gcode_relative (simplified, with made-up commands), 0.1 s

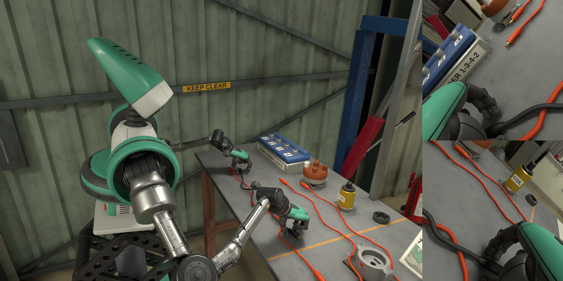R 513 -268 16, 6 0 -100, 99 15 6, 29, tips 15 25 124, 24 69 126, 7 69 126, -9 40 66, -22 39 60. L 525 172 17, 8 9 -99, -99 15 -7, 30, tips 15 -25 124, 24 -69 125, 6 -69 125, -10 -40 66, -22 -39 59. Base. Camera 31 -903 673, 28 88 -39, 95 -31 -3

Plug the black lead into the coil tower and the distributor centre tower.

T1 M100 (thumb) 0.3 1.6 -0.2
T1 M100 (index) 0.0 -2.0 0.0
T1 M100 (middle) 0.0 -1.7 0.1
T2 G91 G1 X0.0 Y0.0 Z0.0 A0.0 B0.0 C0.0 S28.9
T2 M100 (thumb) 0.7 -2.5 -0.1
T2 M100 (index) -0.5 1.3 -0.7
T2 M100 (middle) -0.3 2.1 0.1
